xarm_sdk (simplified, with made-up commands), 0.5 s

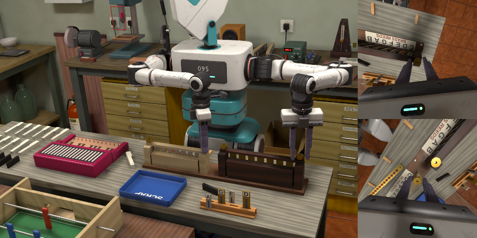R 423 102 118, 0 0 -100, 86 51 0, 38. L 421 456 138, 1 0 -100, -35 94 0, 38. Base. Camera 1779 690 906, -81 -41 -41, -42 91 -8
right.set_servo_cartesian([423.3, 102.1, 118.5, 179.9, -0.1, 121.0])
right.set_gripper_position(253)
left.set_servo_cartesian([421.1, 455.7, 138.0, -179.9, 0.3, -159.8])
left.set_gripper_position(249)
base.move(0.0, 0.0, 0.0)

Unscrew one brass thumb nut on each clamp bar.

right.set_servo_cartesian([422.9, 101.9, 118.4, 179.9, 0.0, 93.1])
right.set_gripper_position(1)
left.set_servo_cartesian([420.7, 455.9, 137.6, -180.1, 0.3, -187.6])
left.set_gripper_position(0)
base.move(-0.2, 0.0, 0.0)
